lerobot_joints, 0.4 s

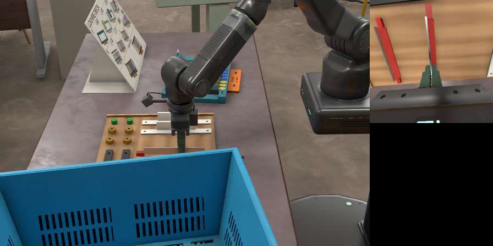R joints -35 55 76 0 49 35, 560 271 95, 0 0 -100, 0 -100 0, 2. Torso joints 481. Base. Camera 516 1531 951, 2 -85 -53, -100 -1 -2
{"j1.pos": -35.1, "j2.pos": 54.5, "j3.pos": 76.1, "j4.pos": -0.2, "j5.pos": 49.1, "j6.pos": 35.3, "grip.pos": 2, "t1.pos": 481.2, "forward.pos": 0.0, "left.pos": 0.0, "turn_left.pos": 0.0}

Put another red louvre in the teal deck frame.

{"j1.pos": -27.7, "j2.pos": 48.0, "j3.pos": 85.5, "j4.pos": -0.4, "j5.pos": 45.9, "j6.pos": 28.8, "grip.pos": 0, "t1.pos": 481.2, "forward.pos": -0.2, "left.pos": 0.0, "turn_left.pos": 0.0}
